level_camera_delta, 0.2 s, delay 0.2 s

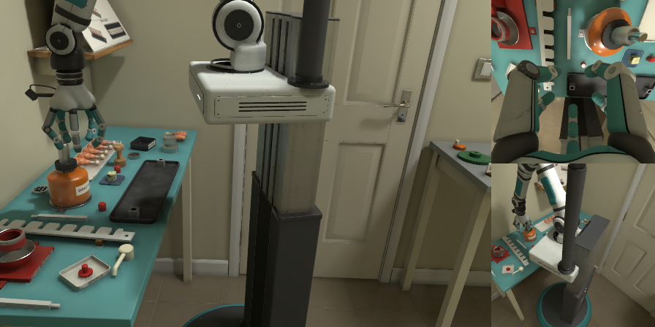R -413 365 942, 0 100 -1, 78 0 62, 70, tips 0 -43 147, 41 -13 146, 25 35 146, -25 35 146, -41 -13 147. Base. Camera 591, 2 40 92, 100 -5 0

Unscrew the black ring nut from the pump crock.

R437493569501548500499t500500500i500500500m500500500r500500500l500500500 B500500500
